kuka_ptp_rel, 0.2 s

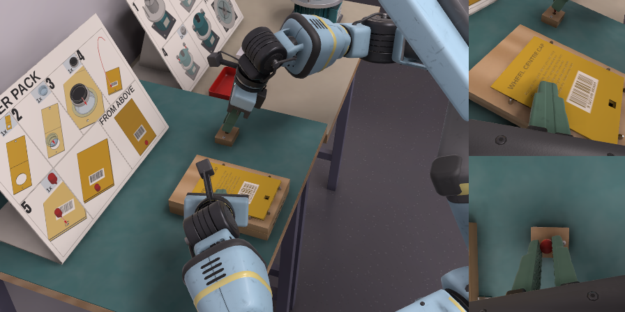R joints 103 29 -67 88 -118 88 40, 633 -141 45, 34 9 -94, 23 -97 -1, 14. L joints 98 47 -77 102 102 -37 148, 564 76 54, 26 -81 -53, -95 -31 1, 0. Torso joints 373. Base. Camera 247 828 920, 26 -68 -68, -93 -36 0

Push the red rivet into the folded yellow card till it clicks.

R: PTP_REL {A1 1.53, A2 -0.49, A3 0.71, A4 3.29, A5 1.64, A6 2.60, A7 0.73}
R: GRIP(7.7)
